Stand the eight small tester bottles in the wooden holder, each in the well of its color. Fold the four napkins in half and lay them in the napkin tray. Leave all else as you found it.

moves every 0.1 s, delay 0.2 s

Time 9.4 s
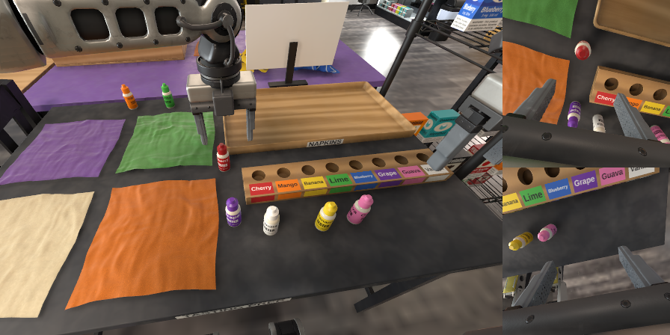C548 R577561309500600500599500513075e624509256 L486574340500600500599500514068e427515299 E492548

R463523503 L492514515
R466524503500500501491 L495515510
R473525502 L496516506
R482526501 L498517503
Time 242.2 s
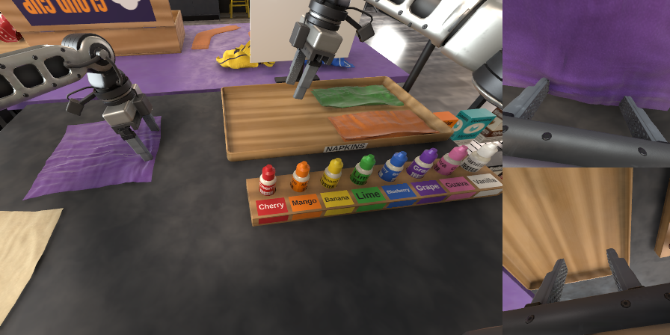C548 R524561367474597497513500401056e579525313 L440591355517599502486500599101e400533289 E492548

L528501503500500499497
L528501503
L527501503
L525501503
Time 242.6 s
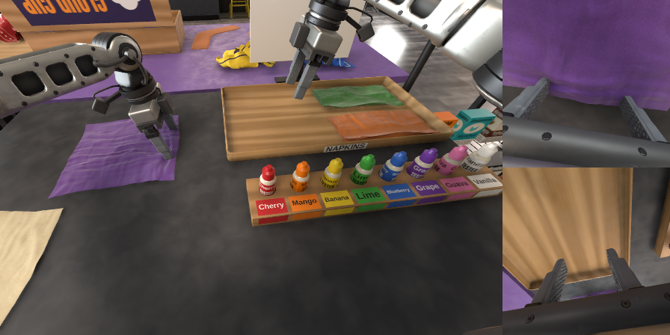C548 R524561367474597497513500401056e579525313 L452591356517599502486500599098e407533293 E492548

L522501502
L519501502
L516501502500500500503
L513501502
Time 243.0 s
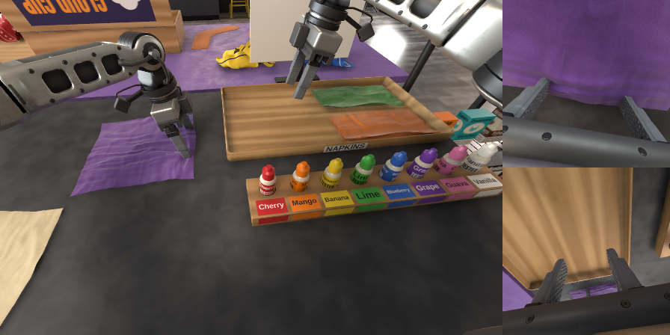C548 R524561367474597497513500401056e579525313 L462591357517598502486500599098e413533296 E492548

L510501501
L507501501500500500497
L505501501
hold
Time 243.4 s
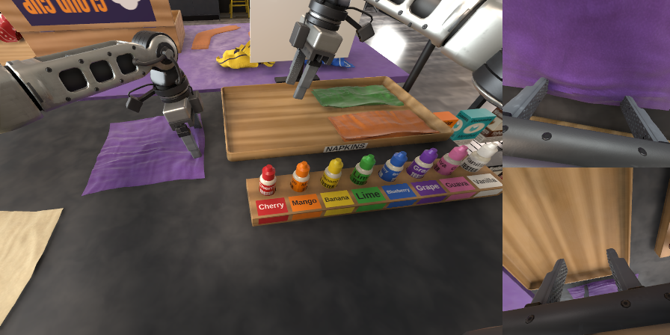C548 R524561367474597497513500401056e579525313 L466591357517599502486500599099e416533297 E492548

hold
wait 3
R498500499 L499499500500500499503
R494500499 L499496500
R489501498 L497492501
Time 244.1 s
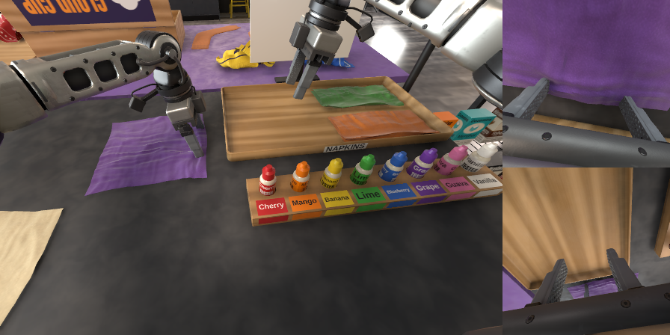C548 R524561367474597497513500401056e579525313 L467591357517599502486500599098e416533297 E492548

R484501497 L497487500e497490499
R478502496500499500500 L496482500
R473502495 L495480499501499499497
R468502494500499500500 L490480498
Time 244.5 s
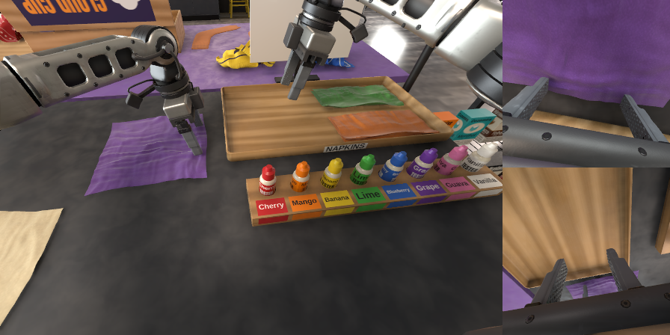C548 R518562366474597497513500401056e576525314 L466587357518598502486500599101e415530297 E492548

R465502494500499500500 L484483497500500499492
R463502493500499500500 L477488496500500498500
R462503493500499500500 L471494495500499498494
R462503493 L468498494
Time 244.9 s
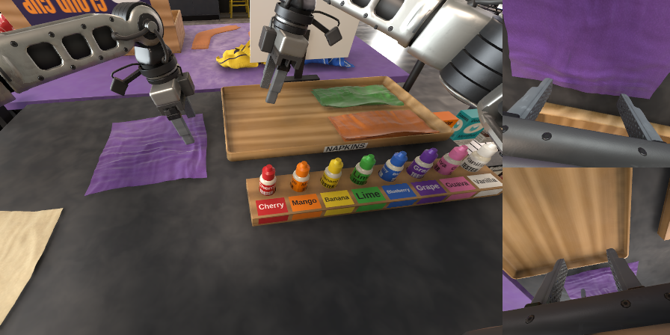C548 R505562364474597496514500401056e566525316 L461579356519598503486500599090e409527294 E492548

R462503493500499500500 L468499493500499499493
R463502493 L467499493500499499500
R462502493500499500500 L466499493500499498494
R462502494500498500500 L466499493
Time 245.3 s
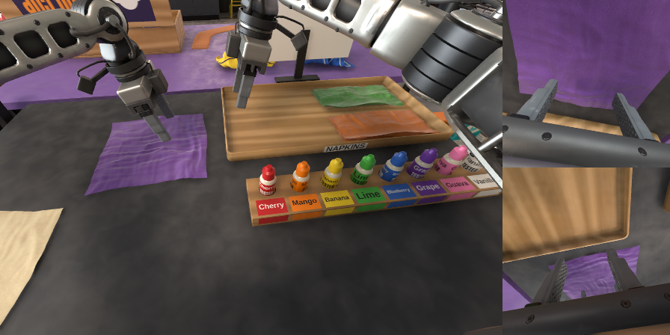C548 R488564361475597496516500401056e554525317 L447578354521598504484500599077e399527288 E492548

R462503494 L466499493500499499493
R464504493 L467499493500499499500
R467506494501499501500 L468499494500499499494
R474512495 L470500494500499499500
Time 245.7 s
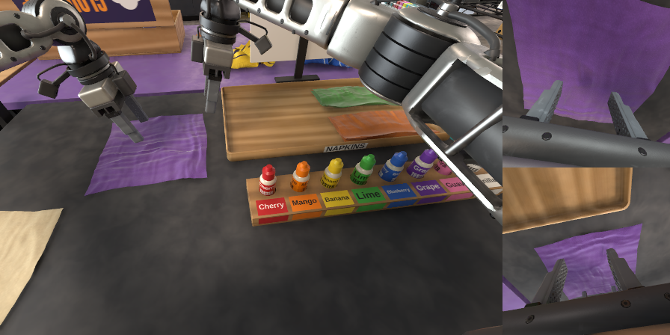C548 R472565358475597495518499402056e539524316 L433577351523597504483500598064e391528282 E492548

R481518496500499500500 L472501494500499499497
R488523498 L478504495500499499500
R493525499 L484508497
R497525500 L490512499
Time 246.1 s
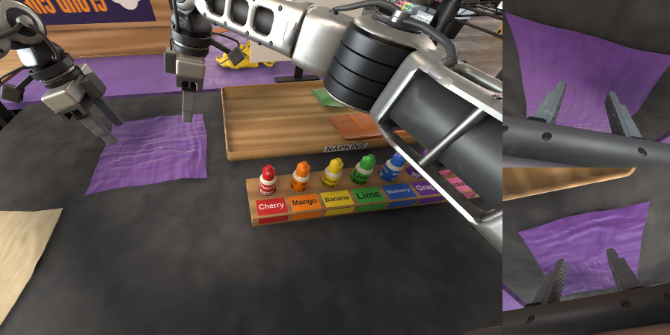C548 R462572356475597495519500402056e531527314 L420578348525597505481500598055e387529276 E492548

R500524500 L494515499500500500500
R500521500 L498515500
R501519500 L500514500
R500515500 L501512500
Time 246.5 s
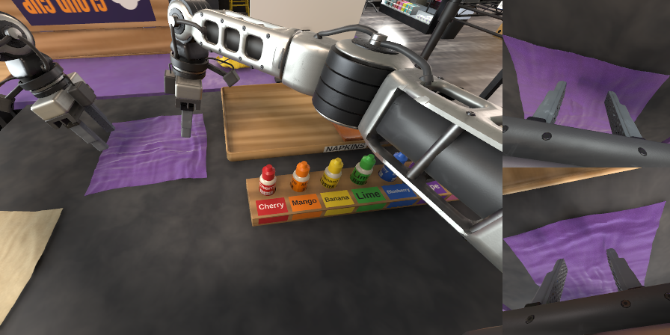C548 R461581356475597495519500402056e531532314 L417583348525597505481500598055e386531275 E492548

R500512500 L501510500
R500507501 L500506500
R500505500 L500504500
hold
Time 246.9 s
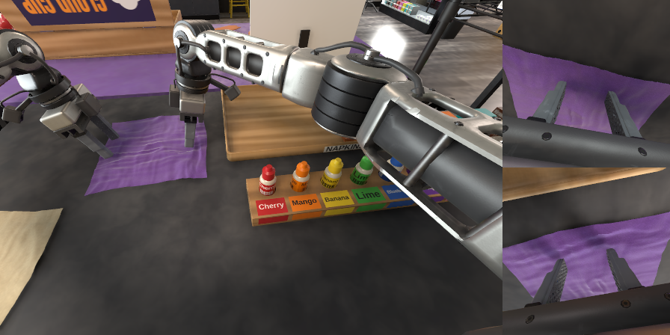C548 R461587356475597495519500402056e531535313 L417587348525597505481500598055e386533275 E492548

R500501500
hold
hold
R500501500 L500501500
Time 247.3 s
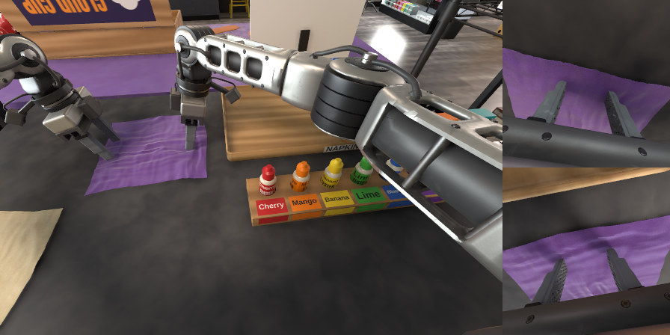C548 R461588356475597495519500402056e531535313 L417588348525597505481500598055e386533275 E492548

R500502500 L500502500
R500504500 L500504500
R500504500 L500504500
R500504500 L500504500
R500504500 L500504500
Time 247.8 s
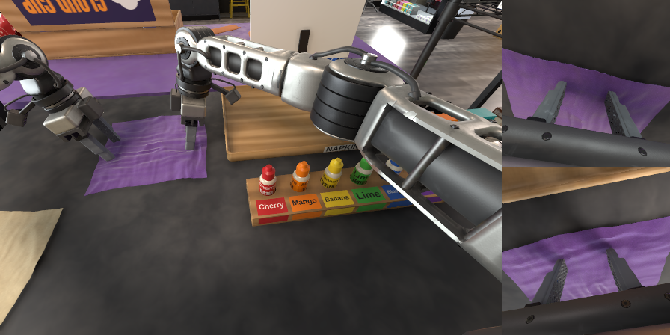C548 R461589356475597495519500402056e531536313 L417589348525597505481500598055e386534275 E492548

R500503500 L500503500
R500502500 L500502500
R500502500500500500497 L500502500
hold
